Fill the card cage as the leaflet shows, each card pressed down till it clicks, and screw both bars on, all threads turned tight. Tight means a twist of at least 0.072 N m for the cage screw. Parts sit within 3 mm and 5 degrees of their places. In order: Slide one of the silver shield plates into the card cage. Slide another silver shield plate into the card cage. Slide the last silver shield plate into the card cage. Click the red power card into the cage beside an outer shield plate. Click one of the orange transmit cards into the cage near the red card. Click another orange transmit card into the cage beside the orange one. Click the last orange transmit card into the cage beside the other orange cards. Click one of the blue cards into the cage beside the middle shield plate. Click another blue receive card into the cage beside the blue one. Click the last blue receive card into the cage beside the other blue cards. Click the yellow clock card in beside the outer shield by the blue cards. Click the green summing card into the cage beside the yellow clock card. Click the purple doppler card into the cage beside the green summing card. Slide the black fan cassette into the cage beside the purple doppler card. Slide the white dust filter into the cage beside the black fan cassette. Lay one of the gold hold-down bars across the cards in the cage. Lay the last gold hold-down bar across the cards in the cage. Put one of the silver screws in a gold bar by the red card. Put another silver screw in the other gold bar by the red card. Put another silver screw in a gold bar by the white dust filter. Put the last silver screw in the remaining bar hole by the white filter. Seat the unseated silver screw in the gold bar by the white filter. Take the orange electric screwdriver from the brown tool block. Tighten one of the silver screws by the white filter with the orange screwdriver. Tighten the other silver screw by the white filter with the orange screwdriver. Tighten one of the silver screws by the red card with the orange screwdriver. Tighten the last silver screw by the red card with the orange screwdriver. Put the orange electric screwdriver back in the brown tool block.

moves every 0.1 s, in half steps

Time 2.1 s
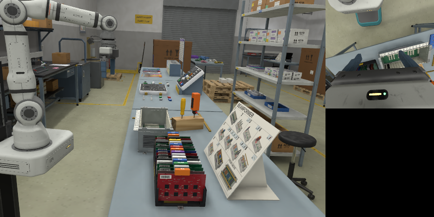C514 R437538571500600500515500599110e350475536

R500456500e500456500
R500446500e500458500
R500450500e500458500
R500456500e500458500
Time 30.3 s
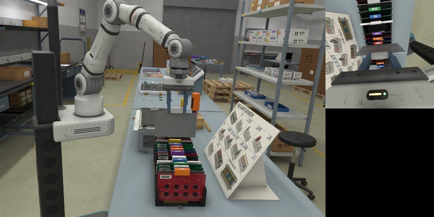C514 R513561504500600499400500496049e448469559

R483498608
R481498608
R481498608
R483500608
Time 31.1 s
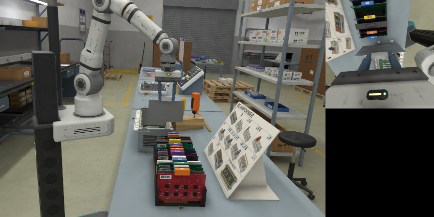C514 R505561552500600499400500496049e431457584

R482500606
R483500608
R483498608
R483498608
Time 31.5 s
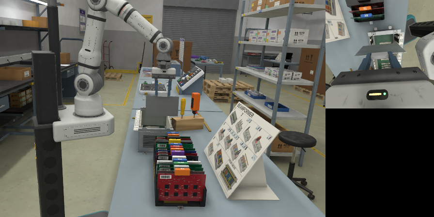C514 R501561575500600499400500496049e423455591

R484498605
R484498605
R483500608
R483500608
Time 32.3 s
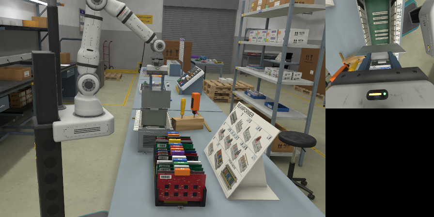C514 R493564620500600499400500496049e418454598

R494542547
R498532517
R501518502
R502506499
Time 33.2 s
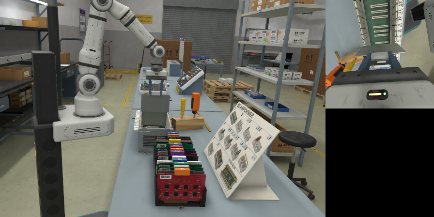C514 R493571624500600500400500496049e423455601

R500524500
R500520500
R499520498
R500522500
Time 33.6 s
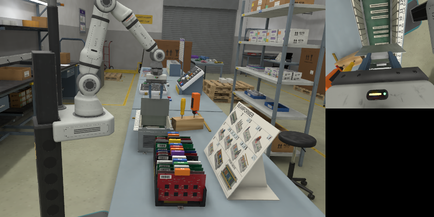C514 R493576624500600498400500496049e427456602

R500534500
R500548500
R499558498
R500560500
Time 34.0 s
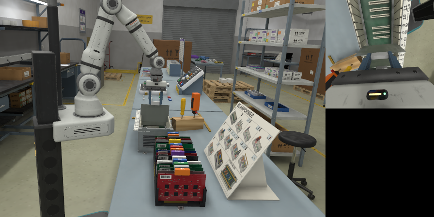C514 R493587624500600498400500496049e435458605

R500552500
R500540500
R499526498
R499518498
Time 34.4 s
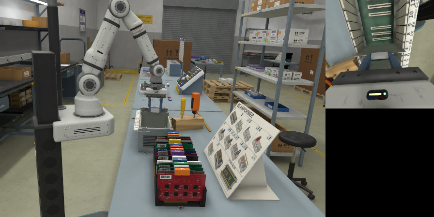C514 R493596624500600499400500496049e443461608

R500514500
R500512500
R500506500
hold
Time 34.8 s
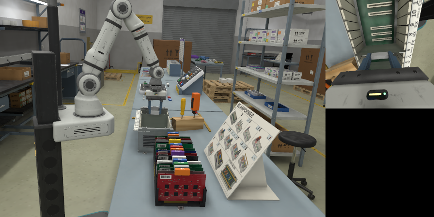C514 R493599624500600499400500496049e445462609

hold
R500502500
R500506500
hold
R500506500498500501500
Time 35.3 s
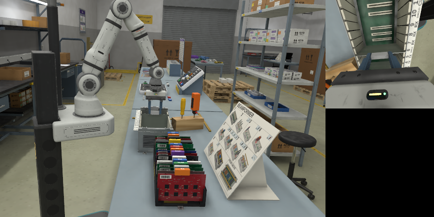C514 R493599624500600499400500496049e445462609

hold
hold
R499504498500500500500
R499502498500500500515
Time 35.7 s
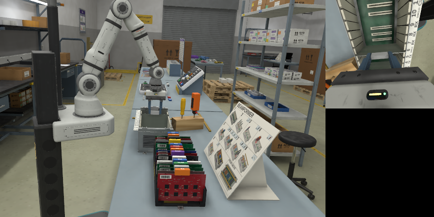C514 R493599624500600498400500496049e445462609

hold
hold
R500500500
hold
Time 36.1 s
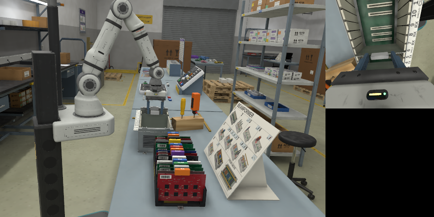C514 R493599624500600498400500496064e445462609

hold
R500498500
R500484500
R499466498
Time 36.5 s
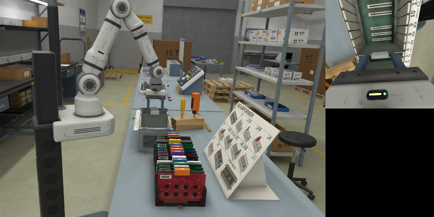C514 R493596624500600498400500496064e444461608

R502442483
R506430461
R511444429
R512468404
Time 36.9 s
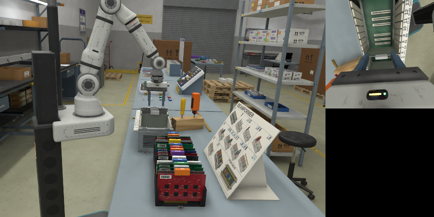C514 R495584613500600498400500496064e433457602

R516488393
R517498390500500500500
R516502388
R516502388
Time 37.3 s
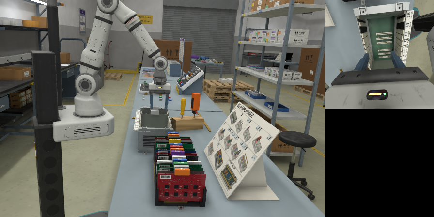C514 R498583592500600499400500496064e433457594

R516500388
R516500388
R516502388
R516502388
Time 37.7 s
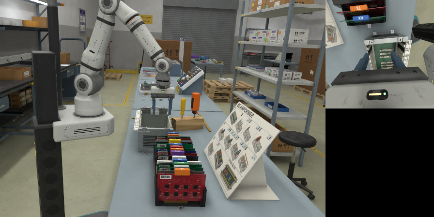C514 R501583567500600499400500496064e438458586

R516502388
R516502388500500500500
R516502388
R518502386
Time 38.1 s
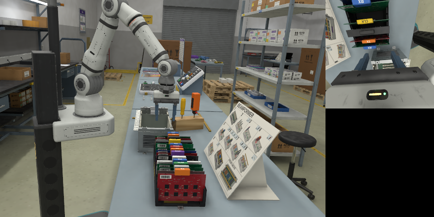C514 R505583540500600500400500496064e443462576

R518502388
R516502388
R516502388
R516500388
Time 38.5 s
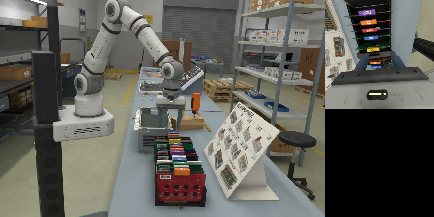C514 R508583518500600500400500496064e449468564

R516500388
R517502390
R517502390
R516502388500498500500
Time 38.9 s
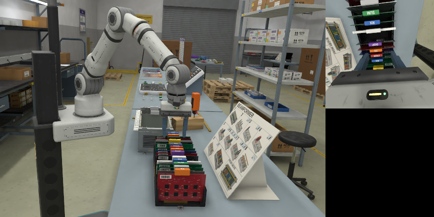C514 R512583491500600500400500496064e454477550

R516508388
R517514390
R517524398
R514530410
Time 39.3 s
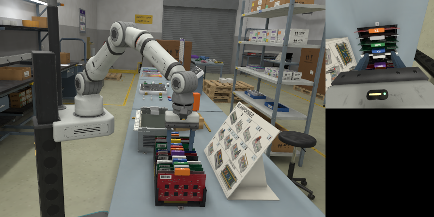C514 R516587468500600500400500495064e459492535

R510526435
R506518461
R504510483
R502504493
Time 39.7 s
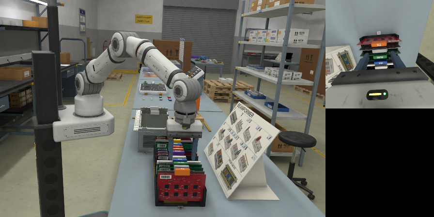C514 R517591460500600500400500495064e461502529

hold
hold
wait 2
R500510500
R500520500
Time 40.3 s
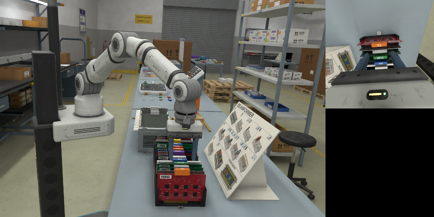C514 R517591460500600500400500495064e461502529

R500532500
R501538502
R501534502
R500524500
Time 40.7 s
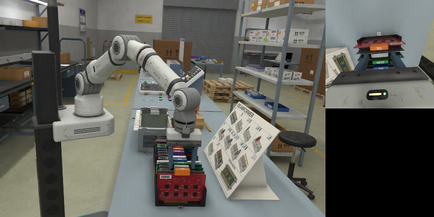C514 R517599460500600500400500495064e462505527

R500512500
hold
hold
R500498500500500500460
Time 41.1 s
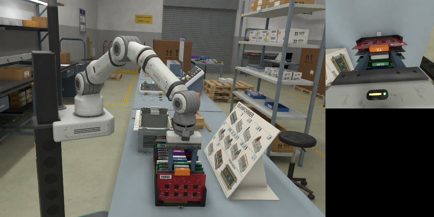C514 R517600460500600500400500495064e463506527

R500500500500500500460
R500500500500500500460
R500500500500500500460
R500500500500500500490
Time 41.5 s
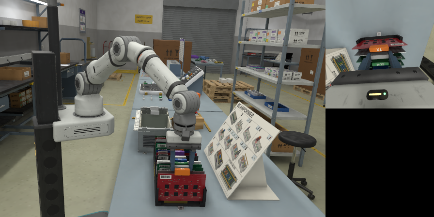C514 R517600460500600500400500495049e463506527

R500500500500500500490
R500496500500500500490
R500484500
R500468500
R500446500
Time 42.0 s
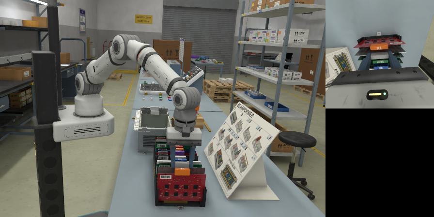C514 R517596460500600500400500495049e462504528

R500426500
R500410500
R499400502
R498396509
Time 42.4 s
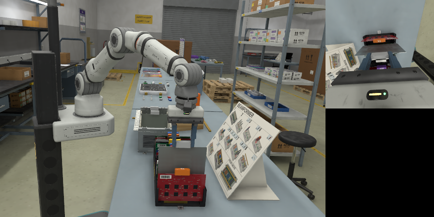C514 R517576461500600500400500495049e460498531

R497398519
R493420551
R487448584
R481474602
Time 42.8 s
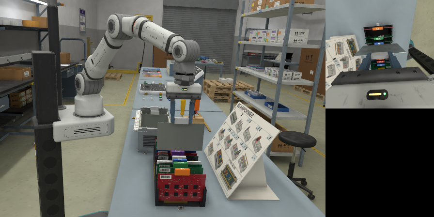C514 R515561474500600499400500495049e455485540

R482490606
R482498606
R483498608
R481498610
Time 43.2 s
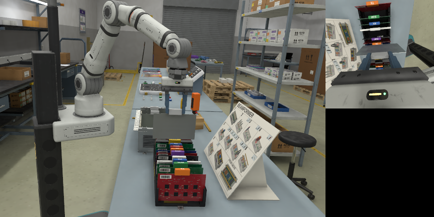C514 R511560494500600499400500495049e448471556

R481498608
R483498608
R483498608
R483500608
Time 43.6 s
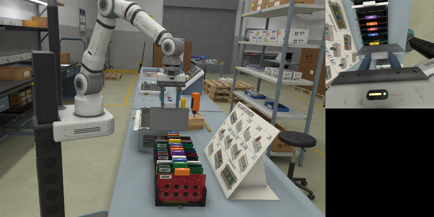C514 R507560521500600499400500495049e440462570

R482498606
R482498606
R483498608
R483500608
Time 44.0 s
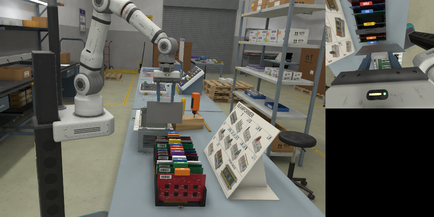C514 R503560545500600499400500495049e432457582

R483500608
R482498606
R482498606
R483498608
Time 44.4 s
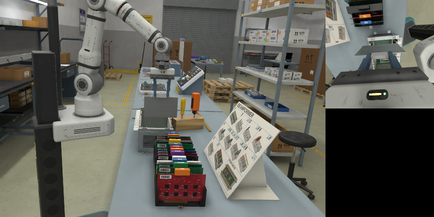C514 R500560566500600499400500495049e423455590

R484498607
R484500607
R484504605
R485520593
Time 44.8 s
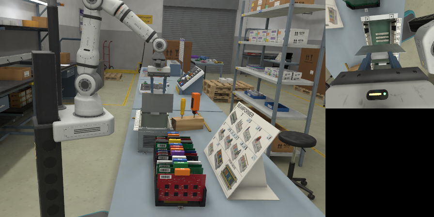C514 R496561589500600499400500495049e416454595

R489538575
R495542545
R500532516
R501518502
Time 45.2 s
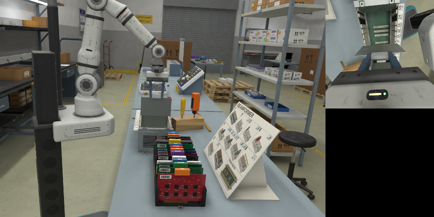C514 R494570600500600500400500495049e420454596

R500506500
hold
hold
hold
R500510500498500501500
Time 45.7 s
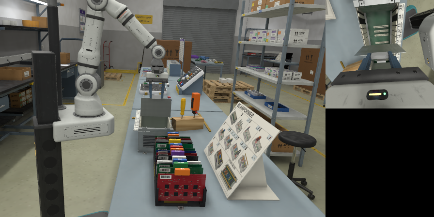C514 R494570600500600500400500495049e420454596

R498522501496500499500
R500524500
R500520500
R500520500
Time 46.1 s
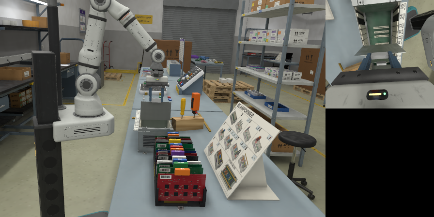C514 R494575600500600498400500495049e424455597

R500524500
R500534500
R500548500
R502558499
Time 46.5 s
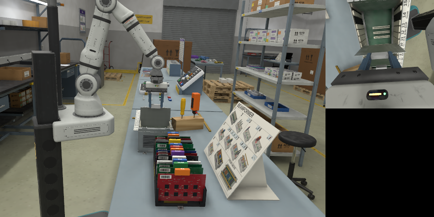C514 R494585600500600498400500495049e430456597

R502560499
R500552500
R500540500
R500528500
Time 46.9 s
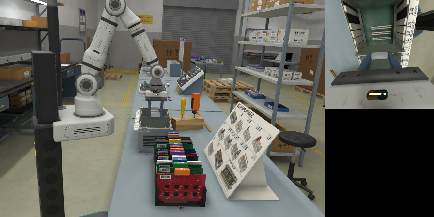C514 R494595600500600498400500495049e441459598

R500518500
R500514500
R500512500
R500508500
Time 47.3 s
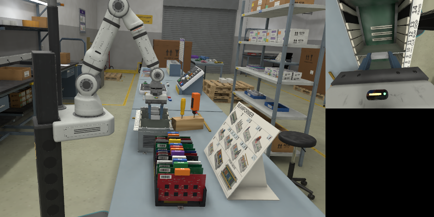C514 R494599600500600498400500495049e444461598

hold
hold
R500500500500500500515
hold
hold
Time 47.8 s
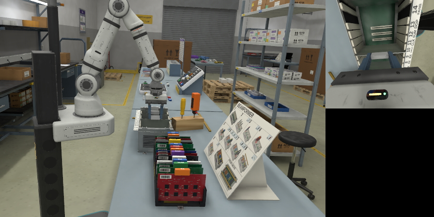C514 R494599600500600498400500495049e445461598

hold
hold
hold
R500492500
